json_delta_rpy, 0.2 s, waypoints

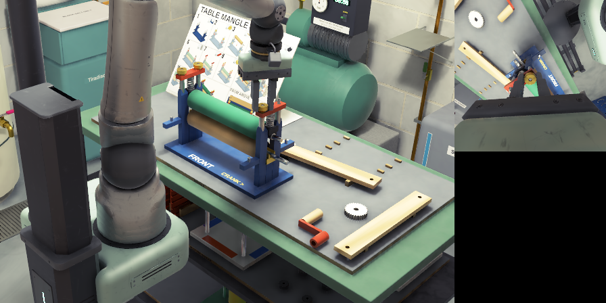R 390 -40 238, 0 0 -100, -87 50 0, 25. Base. Camera -646 -963 904, 62 61 -50, 71 -70 2

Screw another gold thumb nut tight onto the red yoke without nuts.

{"arm": {"rotation": {"roll": 0.0, "pitch": 0.0, "yaw": -1.8}, "grip": 0.00}, "base": {"forward": 0.0, "left": -0.1, "turn_left": 0.0}}
